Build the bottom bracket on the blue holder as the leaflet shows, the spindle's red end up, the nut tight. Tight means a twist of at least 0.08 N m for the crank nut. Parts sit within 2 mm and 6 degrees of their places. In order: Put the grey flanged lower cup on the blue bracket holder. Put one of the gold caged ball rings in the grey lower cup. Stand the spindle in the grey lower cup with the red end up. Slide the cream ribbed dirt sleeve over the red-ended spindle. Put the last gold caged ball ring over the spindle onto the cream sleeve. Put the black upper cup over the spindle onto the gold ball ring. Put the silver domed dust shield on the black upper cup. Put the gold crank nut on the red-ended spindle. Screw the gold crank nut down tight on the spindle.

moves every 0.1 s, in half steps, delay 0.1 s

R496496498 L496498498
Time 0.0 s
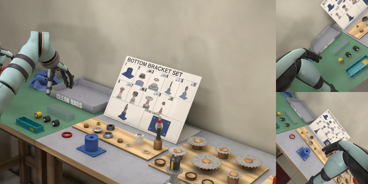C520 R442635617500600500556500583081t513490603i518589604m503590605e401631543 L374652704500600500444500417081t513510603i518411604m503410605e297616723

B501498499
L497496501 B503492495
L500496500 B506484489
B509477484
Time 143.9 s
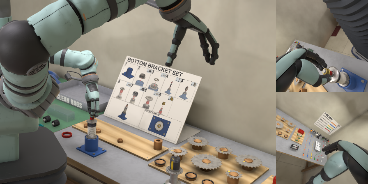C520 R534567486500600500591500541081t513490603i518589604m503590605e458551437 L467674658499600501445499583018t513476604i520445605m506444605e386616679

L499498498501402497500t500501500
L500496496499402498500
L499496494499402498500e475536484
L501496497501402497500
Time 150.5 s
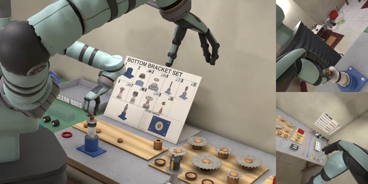C520 R534567486500600500591500541081t513490603i518589604m503590605e458551437 L467674657500600500573500568011t513473604i520449606m505450606e419607679

L498498501502552499500t501491497i499505498m500504498
L498498501502582499500t501484494i498507497m500507496
L499498498501594502500t501483493i498508497m500508496
L499496498501598502500
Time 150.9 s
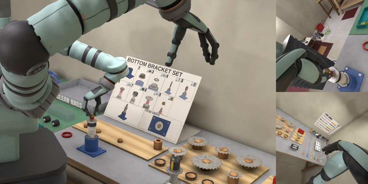C520 R534567486500600500591500541081t513490603i518589604m503590605e458551437 L467674658500600500596500528008t515471604i520450605m505451605e425608677

L498496501502598499500t498485494e519492494
L498496501502590499500t494486495i499510497e512484498
L498496501500556500500
L499498503500518500500t493485495i498513496m500504499
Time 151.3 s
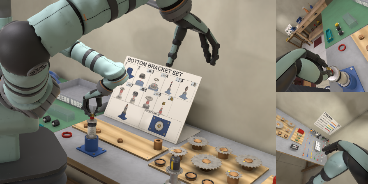C520 R535567485500600500591500541081t513490603i518589604m503590605e457551437 L467674657500600500594500465006t518470603i520448606m505454603e427606676

L499498503t499486495i497515495m500500501
hold
Lt504488496i498510497m499503500
L498498501t505493498i499506498m499503499
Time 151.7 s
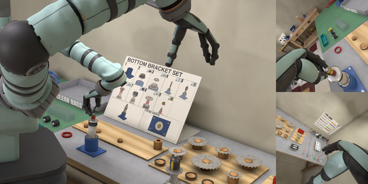C520 R534567485500600500591500541081t513490603i518589604m503590605e458551437 L467674657500600500590500457000t509465602i520453605m505456603e428606676

L498498501500492500500t505495499m500501500
L496498502500454500500t504499500i499502499m501497501
L497500504499414498500t503507501i500495500m501490502
L499500503499400498500t503512501i500490500m500487501
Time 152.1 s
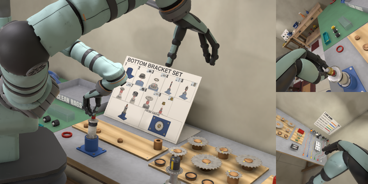C520 R534567485500600500591500541081t513490603i518589604m503590605e458551437 L467674657500600500598500480000t509467603i520453605m505455604e428605676

L499498503500408500500t504513502i500490501m500489501
L497498504500434500500t505511501i500494500
L496498502500460500500t502504500
L495496498500456500500t500501500
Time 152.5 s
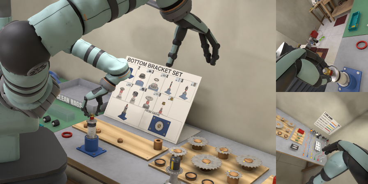C520 R535567486500600500591500541081t513490603i518589604m503590605e457551437 L467674658500600501593500537024t513480604i520443605m505443605e425604677

L496496497499444498500t499499500
L499496498499462498500
L498498501
hold
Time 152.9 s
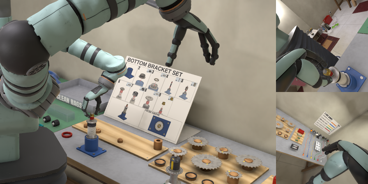C520 R534567485500600500591500541081t513490603i518589604m503590605e457551437 L467674657500600500578500563024t513479604i520442605m505443605e421604679

hold
L499496498500492500500t500498500i500502500m500503500
L497496499500486500500t500496500i500504500m500505500
Lt500496500m500505500
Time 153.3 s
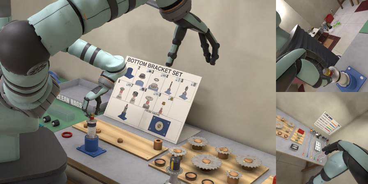C520 R535567486500600500591500541081t513490603i518589604m503590605e458551437 L467674658500600500576500565023t513479604i520443605m505443605e421604679

L497498499500502500500t500496500i500504500m500505500
L497498499500510500500t500496500i500504500m500505500
L499498498500520500500t500496500i500504500m500503500
L499498498500550500500t500496500i500504500
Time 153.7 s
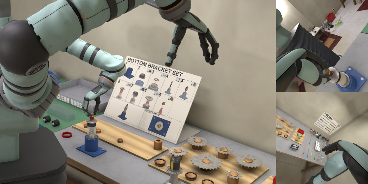C520 R534567486500600500591500541081t513490603i518589604m503590605e458551437 L467674658500600500578500563012t513474604i520448605m505450606e421604678

L498498501500580500500t500497499i500501500m500502499
L499498498500592500500t501492498i499503499m500505498
L499496498500596500500t501487495i499505497m499507496
L497496499500596500500t500484494i498507497m499508496
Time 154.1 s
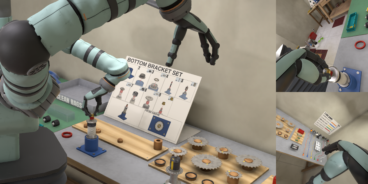C520 R535567486500600500591500541081t513490603i518589604m503590605e458551437 L467674657500600500598500517009t514472604i520450605m505451605e426604677

L498496501502588499500t498487495i499506498
L497496499502554499500t499487495i498509497
Lt501487495i498510496
L498498501500502500500t501486495i498513496m500502500
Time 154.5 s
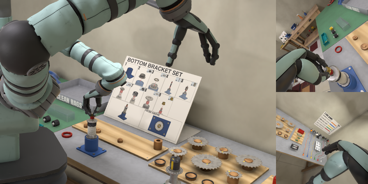C520 R534567485500600500591500541081t513490603i518589604m503590605e457551437 L467674657500600500590500457004t513469603i520448605m504457602e427606676

Lm501500501
L498498501500492500500t500489496i499510497
L498498501500454500500t500497499i499503499m500500499
L498498501500414500500t500501500i499500500
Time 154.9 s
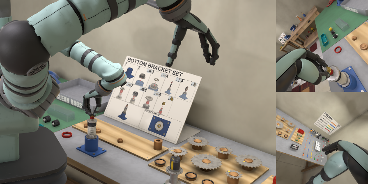C520 R535567485500600500591500541081t513490603i518589604m503590605e458551437 L467674657500600500591500459004t513469603i520448606m505457603e428606676

L496498502500402500500t500502500i499499500m499499500
L496498502500410500500t501502500i500498500m500498500
L497496499499436498500t501502500i500497499m500497500
L497496499499460498500t501505500i500495500m500492501
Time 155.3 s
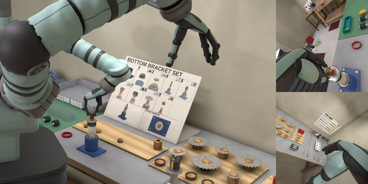C520 R535567486500600500591500541081t513490603i518589604m503590605e457551437 L467674658500600501595500530008t512472604i519446606m505456602e425603677

L496498500500456500500t500507501m500490502
L497498499500446500500i501498500m500490502
L498498501499464498500m501494502
L498498501499488498500m501496501
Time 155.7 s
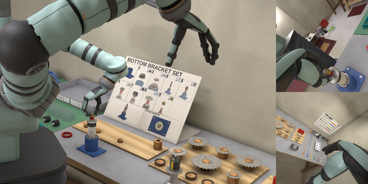C520 R534567485500600500591500541081t513490603i518589604m503590605e457551437 L467674657500600500581500558021t513478604i519442606m505446604e422603678

hold
hold
hold
L497496499
L496496500
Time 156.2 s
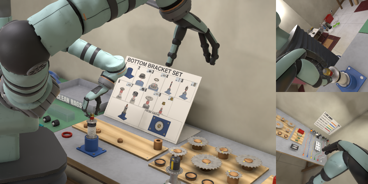C520 R535567486500600500591500541081t513490603i518589604m503590605e457551437 L467674658500600500578500563024t513479605i520442605m506442605e421603679

L495496498
hold
hold
hold
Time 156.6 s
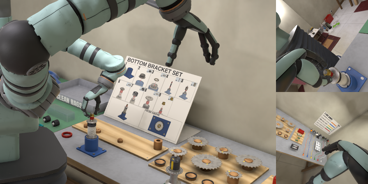C520 R534567486500600500591500541081t513490603i518589604m503590605e457551437 L467674657500600500578500563024t513479605i520442605m506442605e421603679

L498498501500488500500t500494500i500505500m500505500
L498498501500480500500
L497498499500488500500i500505500m500505500
L497496499500500500500t500495500i500505500m500505500
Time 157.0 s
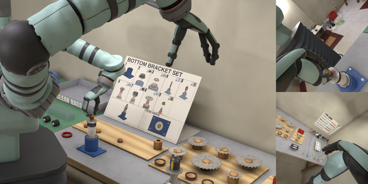C520 R534567486500600500591500541081t513490603i518589604m503590605e457551437 L467674657500600500572500569015t513474605i520447605m506447605e420603679

L498496501500510500500t500498500i500501500m500501500
L500498500500520500500t501493498i499502499m500502499
L499498498500552500500t501488496i499504498m499504498
L499498498500582500500t500494498i499502499m500502499
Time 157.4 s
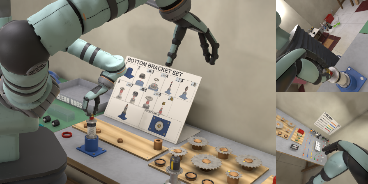C520 R534567486500600500591500541081t513490603i518589604m503590605e457551437 L467674658500600500581500559010t513471604i520449605m506449605e421603679

L497498499500594500500t500494498i499504499m500503499
L497496499502598499500t499492497m500504498
L499496498502600499500t499490496i500504498m500506497
L499498498501592502500t498489495i500504498m500507496
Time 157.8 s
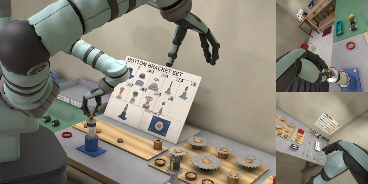C520 R535567486500600500591500541081t513490603i518589604m503590605e457551437 L467674658501600500598499481007t515470604i519451604m505448605e427605676

L496498497501556502500t498488495i500504498m500508496
L496496497500520500500t497488495m499509495
Lt499489496i499503500m499507498
hold
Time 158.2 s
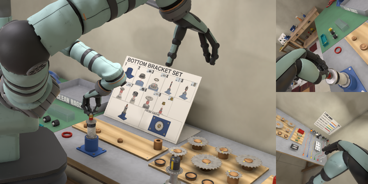C520 R534567486500600500591500541081t513490603i518589604m503590605e457551437 L467674658500600500590500457000t516465602i519454603m505450604e427605676

L496498497500492500500t499494498i500502500m500505499
L496498497500452500500t499498499i500500499m500501499
L496498497500414500500t500501500i500499499m500499499
L498498496500402500500t499502500i500498500m500498500
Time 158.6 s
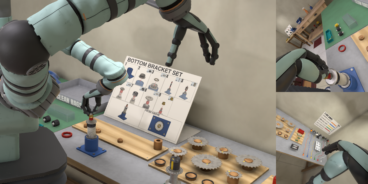C520 R534567486500600500591500541081t513490603i518589604m503590605e457551437 L467674658500600500598500481000t516464602i519454603m505450604e428604676

L499498498500410500500t499503500i500498500m500498500
L498498501499438498500t499504500i500497500m500497500
L498496501499462498500t500504500m500497499
L497496499500456500500
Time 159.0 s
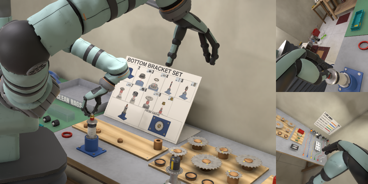C520 R534567486500600500591500541081t513490603i518589604m503590605e457551437 L467674657500600500592500540007t516468602i519451603m505446604e425603678

L497498499500446500500m500499500
L497498499500464500500t499503501i501498501
hold
L498498501t499503501i500498501m500500501
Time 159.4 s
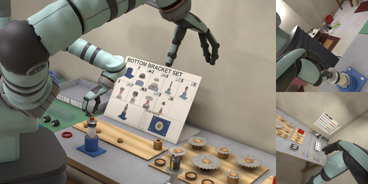C520 R534567486500600500591500541081t513490603i518589604m503590605e457551437 L467674657500600500578500563011t515471602i520449604m505445604e421603679

Li500499500
hold
hold
L497482499t500503501i500498501m500498500
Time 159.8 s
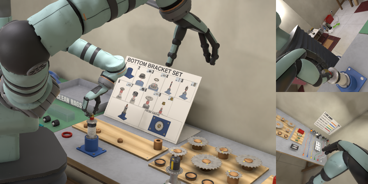C520 R535567486500600500591500541081t513490603i518589604m503590605e458551437 L467674658500600500578500563014t515473603i520448604m505445605e421603679

L497466499t499508501i500493501m500495500
L497464499t498508501i500492501m500494500
L497472499t498507501
L499484498i500497501
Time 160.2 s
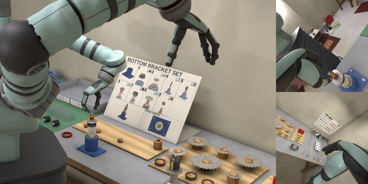C520 R534567486500600500591500541081t513490603i518589604m503590605e457551437 L467667657500600500578500562028t513480604i520440605m505439605e420599679

hold
L498498501t500501500i500499500
Lt500501500
hold
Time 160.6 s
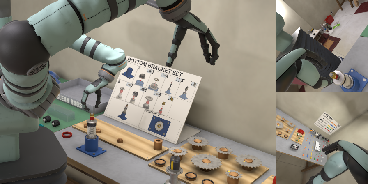C520 R535567486500600500591500541081t513490603i518589604m503590605e458551437 L467667657500600500578500562031t513482604i520439605m505438605e420599679

hold
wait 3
L500514500t500496500i500504500m500504500
L500530500
L499530498t500499500i500499500m500499500
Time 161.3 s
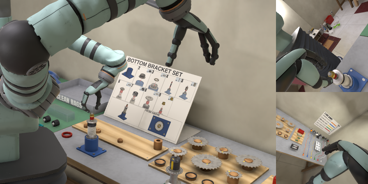C520 R534567486500600500591500541081t513490603i518589604m503590605e457551437 L467670657499600500578500562026t513480604i520441605m505441605e421601679

L497522499t500494499i500502500m500502500
L497512499t500499500
Lt500494499
Lt500501500
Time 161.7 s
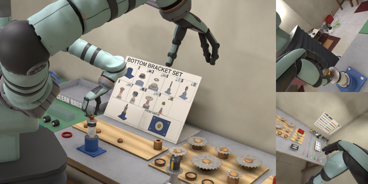C520 R535567486500600500591500541081t513490603i518589604m503590605e457551437 L467674657500600500578500562022t513477604i520443605m505443605e422603679

hold
L498496501500498500500t500500501i500502500m500502500
L498496501500488500500t500497500i500504500m500504500
L498498501500482500500t500496500i500504500
L497498499499488498500t500495500i500505500m500504500
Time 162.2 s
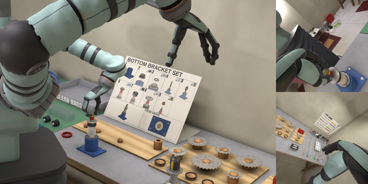C520 R535567486500600500591500541081t513490603i518589604m503590605e457551437 L467674658500600500574500567017t513476604i520446605m505446605e420603679

L497498499499500498500i500505500m500504500
L499498498500510500500t500496500m500504500
L499498498500520500500t500496499i500501500m500501500
L497498499500552500500t501489496i499504498m500503498
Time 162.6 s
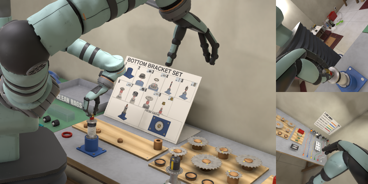C520 R534567486500600500591500541081t513490603i518589604m503590605e457551437 L467674658500600500574500567011t513473605i520450606m505449605e421603679

L497498499502582499500t502483493i498508497m500506497
L500496500502594499500
L500496500500598500500t500485494i499509497m500509496
L499496498500598500500t498486495
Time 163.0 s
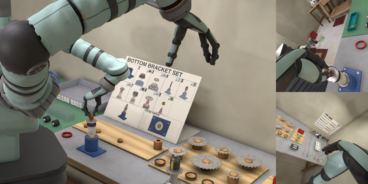C520 R535567486500600500591500541081t513490603i518589604m503590605e458551437 L467674658500600500598500519007t516469603i520450605m505449605e426604677

L497496499502592499500t495491497i499507497m500504498
L497496499503556501500t493490497m500504498
L498496501501518502500t491489496i498509497m500504498
Lt490487495i498510497m501505497
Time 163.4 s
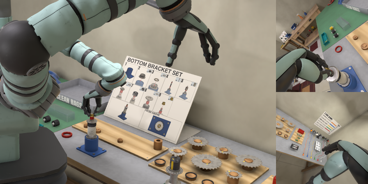C520 R534567485500600500591500541081t513490603i518589604m503590605e457551437 L467674657500600500591500459005t520468603i520450605m504452604e428605676

Lt489487494i498511496
L498496501502492499500t495491497i499508498m500504498
L496496502502454499500t497497499i500503499m500501499
L496496502499416498500t500501500i500499500m500499500
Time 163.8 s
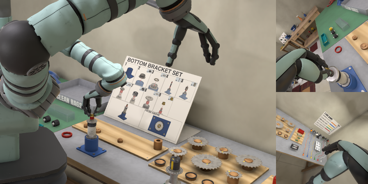C520 R534567485500600500591500541081t513490603i518589604m503590605e458551437 L467674657500600500594500465005t520469604i520450605m504452604e428605676

L498496501499404498500i500498500m500499500
L498496501500410500500t501501500i500497500m500499500
L497496499500438500500t501502500i500497500m500498500
L497498499500462500500t499506500i500494500m500494500
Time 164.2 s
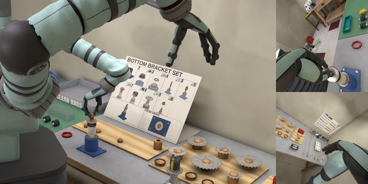C520 R535567486500600500591500541081t513490603i518589604m503590605e457551437 L467674658500600500597500525009t520471604i520448605m504449605e426603677

L497498499500456500500t496508500m500494500
L497496499499446498500t494506500i500497500m501495500
L497498499499464498500m501498500
L498498501500488500500t496501500
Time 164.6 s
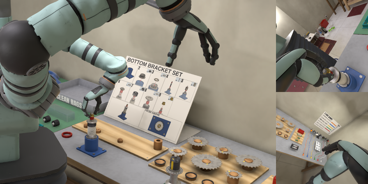C520 R535567485500600500591500541081t513490603i518589604m503590605e457551437 L467674657500600500581500558022t517478604i520443605m504443605e422603678

hold
hold
Lt499498500i500503500m500502500
Lt500496500i500505500m500505500
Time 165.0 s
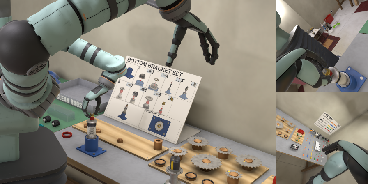C520 R535567486500600500591500541081t513490603i518589604m503590605e458551437 L467674658500600500578500563023t513479604i520443605m505443605e422603679

Li500505500
Lt500497500i500505500m500505500
Lt500497500i500505500m500505500
hold
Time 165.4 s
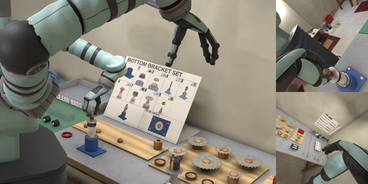C520 R534567486500600500591500541081t513490603i518589604m503590605e457551437 L467674658500600500578500563013t513475604i520449605m505448605e422603679

Lt500497501
Lt500499500
Lt501492497i499505498m500504498
Lt501485494i498509496m500507496
Lt502483494i498509497m499508496
L497498499500502500500t502483494i498509497m499509496
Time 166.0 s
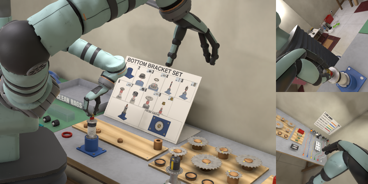C520 R534567486500600500591500541081t513490603i518589604m503590605e458551437 L467674658500600500578500562008t513472604i520452605m506451605e422603679

L497496499500504500500
L497496499499510498500
L497496499499520498500
L497496499500548500500
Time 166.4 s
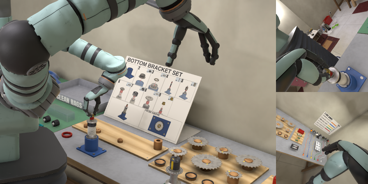C520 R534567486500600500591500541081t513490603i518589604m503590605e457551437 L467674658500600500582500557007t513472604i520452605m505452605e422603678

L500496500500576500500
L500498500502586499500
L499496498502588499500
L497496499503588501500t497485494i498510496m501506497
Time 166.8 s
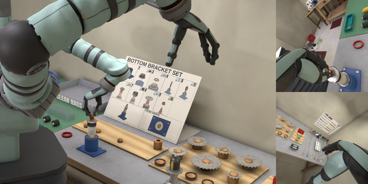C520 R535567486500600500591500541081t513490603i518589604m503590605e457551437 L467674658500600499599500513006t517471604i520451605m504453605e427604677

L498496501503582501500t494488495m501505497
L498496501500550500500t492489496i498510497m501503498
L499496503500518500500t489490496
Lt493491497i497511496m500499500
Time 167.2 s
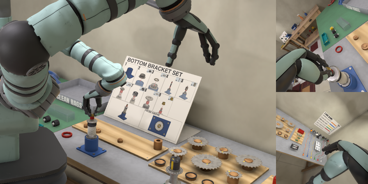C520 R534567485500600500591500541081t513490603i518589604m503590605e458551437 L467674657500600500590500457005t515470603i521449606m505456603e428605676

Lt499492498i498509497
L498498501499490498500t501496499i499506498m500498501
L498498501499452498500t501498499i500502499m501500500
L496498502500414500500t501500499i500499500m500501499
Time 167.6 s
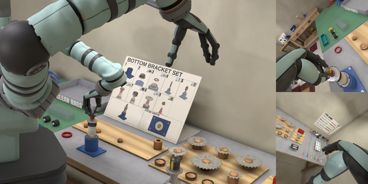C520 R535567485500600500591500541081t513490603i518589604m503590605e458551437 L467674657500600500591500459006t511471604i521450606m505455604e428605676

L496498502500402500500t501500499i500498500m500500499
L497498499500410500500t501501500i500497500m500498500
L497498499500436500500t501502500i500497500
L496498500499458498500t501506501i500493500m500492501
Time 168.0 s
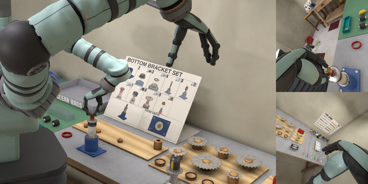C520 R535567486500600500591500541081t513490603i518589604m503590605e457551437 L467674657500600501595500530009t511472603i521447606m505454603e426603677

L495498498499454498500t501509501m500490501
L497496499500446500500t501506501i499497499m500491501
L498498501498464501500t500502500m500495501
L498498501t500499500
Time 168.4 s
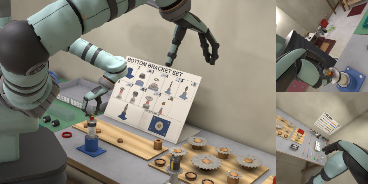C520 R534567485500600500591500541081t513490603i518589604m503590605e457551437 L467674657500600501581500558023t512479604i521442606m506445604e422603678

hold
hold
L499498498502490499500t500498500i500502500m500502500
L497498499502484499500t500496500i500507500m500504500
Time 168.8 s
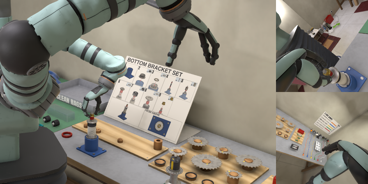C520 R535567486500600500591500541081t513490603i518589604m503590605e458551437 L467674658500600500577500563023t513479604i520442605m506443605e421603679

L497496499500490500500i500509500
Lt500497500i500504500m500504500
Lt500497500i500504500m500504500
L497498499499502498500m500504500
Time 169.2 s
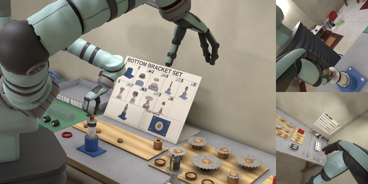C520 R534567486500600500591500541081t513490603i518589604m503590605e457551437 L467674657500600500573500568014t513475604i520449605m506447605e421602679

L497498499499504498500t500497500
L498498501500508500500
L498498501500520500500t501489497i499505498m499503498
L497498499500536500500t502482493i498509496m499507496
